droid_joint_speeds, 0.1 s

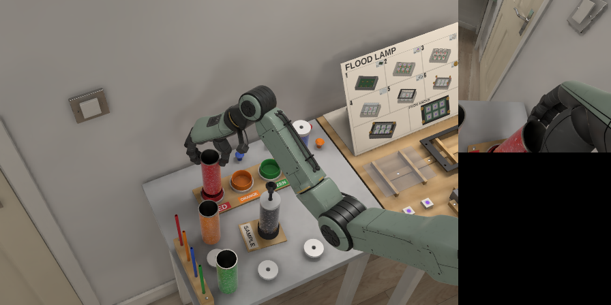R joints -27 40 81 21 -90 -30, 657 391 187, 0 0 -100, 46 89 0, 45, tips 19 22 149, 31 86 150, 8 87 150, -13 51 67. Torso joints 660. Camera -217 495 1339, 60 -11 -79, -21 -98 -2

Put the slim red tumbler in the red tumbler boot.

[-0.02, -0.04, -0.02, -0.01, 0.06, -0.01, 0.73, 0.000, 0.000, 0.000, 0.000, 0.000, 0.000, 0.000, 0.000, 0.000, 0.000, 0.000, 0.000, 0.000]
